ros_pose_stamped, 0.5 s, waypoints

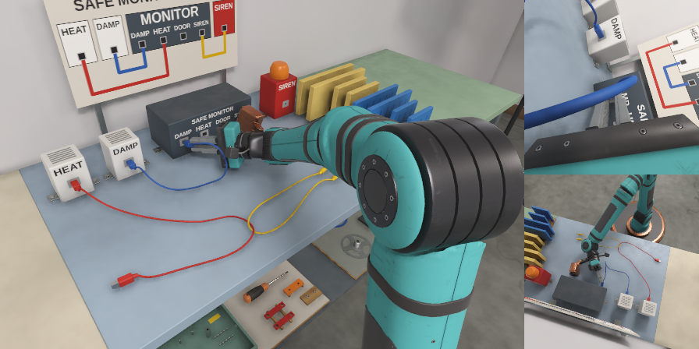R 737 -346 54, 92 34 -17, 20 -6 98, 12. Camera 166 212 579, 43 -66 -62, -82 -57 4
pose: {position: {x: 0.7375, y: -0.3461, z: 0.0537}, orientation: {x: 0.475, y: 0.599, z: 0.552, w: 0.335}}
gripper: {position: 0.0118}

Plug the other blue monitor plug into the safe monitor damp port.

pose: {position: {x: 0.7427, y: -0.3461, z: 0.0436}, orientation: {x: 0.461, y: 0.631, z: 0.520, w: 0.345}}
gripper: {position: 0.0063}
